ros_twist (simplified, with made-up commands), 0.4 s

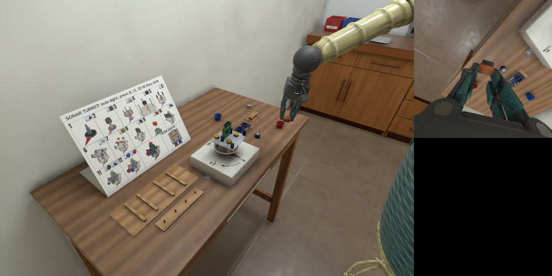R 631 -250 159, 16 -7 -98, 74 67 7, 27. Base. Camera 137 490 648, 66 -46 -59, -58 -82 0

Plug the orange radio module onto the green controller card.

twist: {linear: {x: 0.128, y: 0.115, z: 0.068}, angular: {x: -0.57, y: -0.80, z: 1.34}}
gripper: {position: 0.000}
cmd_vel: {linear: {x: 0.000, y: 0.000}, angular: {z: 0.000}}
